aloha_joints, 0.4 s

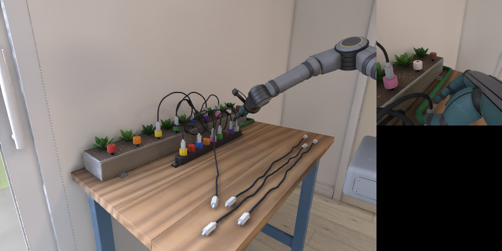R joints 44 68 64 101 -128 76 168, 616 -67 90, 66 1 -75, 8 -99 6, 10, tips 13 23 105, 13 55 106, 6 37 62. Torso joints 546. Base. Camera 128 773 354, 65 -70 -30, -73 -68 -1
[0.764, 1.181, 1.117, 1.763, -2.240, 1.334, 2.932, 0.12, 0.013, 0.023, 0.105, 0.013, 0.055, 0.106, 0.006, 0.037, 0.062, 0.546, 0.000, 0.000, 0.000]

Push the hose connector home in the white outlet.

[0.757, 1.186, 1.113, 1.754, -2.242, 1.333, 2.932, 0.00, 0.012, 0.031, 0.105, 0.013, 0.046, 0.106, 0.006, 0.037, 0.062, 0.546, 0.000, 0.000, 0.000]
